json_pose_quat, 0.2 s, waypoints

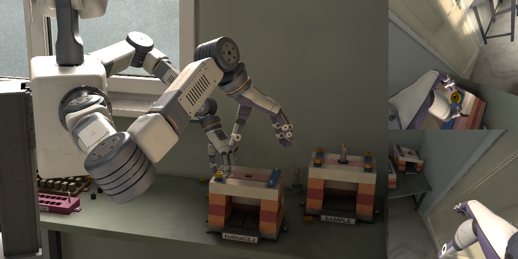R 420 -381 491, 0 0 -100, 100 0 0, 96, tips 15 -12 123, 21 106 124, 4 106 125, -13 107 122, -28 104 102. L 510 152 206, 0 0 -100, -37 93 0, 40, tips 14 -20 124, 24 -74 126, 6 -74 126, -10 -40 66, -21 -39 60. Base. Camera -40 -1502 896, 26 92 -30, 96 -27 0
{"right": {"position": [0.420, -0.381, 0.491], "rotation": [0.001, -0.708, -0.707, 0.000], "gripper": 0.096, "thumb": [0.015, -0.012, 0.123], "index": [0.021, 0.106, 0.124], "middle": [0.004, 0.106, 0.125], "ring": [-0.013, 0.107, 0.122], "little": [-0.028, 0.104, 0.102]}, "left": {"position": [0.510, 0.152, 0.206], "rotation": [0.002, -0.188, 0.982, 0.000], "gripper": 0.040, "thumb": [0.014, -0.020, 0.124], "index": [0.024, -0.074, 0.126], "middle": [0.006, -0.074, 0.126], "ring": [-0.010, -0.040, 0.066], "little": [-0.021, -0.039, 0.060]}, "base": [0.000, 0.000, 0.000]}

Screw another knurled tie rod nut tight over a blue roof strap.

{"left": {"rotation": [0.001, -0.265, 0.964, 0.001], "thumb": [0.014, -0.019, 0.124], "middle": [0.006, -0.074, 0.125]}}
